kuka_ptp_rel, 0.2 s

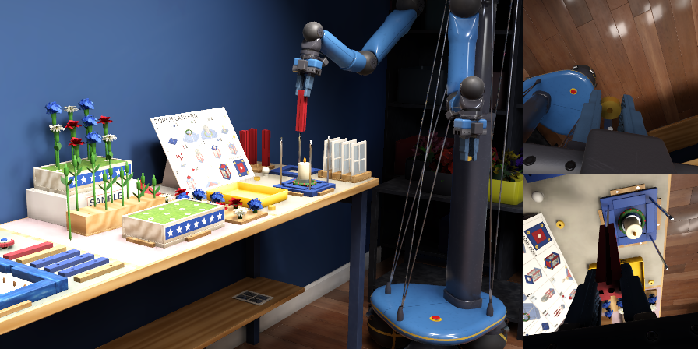R joints -28 45 73 1 -105 -12, 638 81 1182, 20 12 -97, -64 77 -4, 25. L joints 66 -2 114 0 -109 30, 219 532 1008, 2 6 -100, 99 10 3, 24. Torso joints 845. Base. Camera 1446 2546 1425, -25 -95 -21, -97 26 0

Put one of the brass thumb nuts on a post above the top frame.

R: PTP_REL {A1 0.02, A2 -0.41, A3 -0.53, A4 0.01, A5 0.95, A6 -0.03}
R: GRIP(16.1)
L: GRIP(0.3)
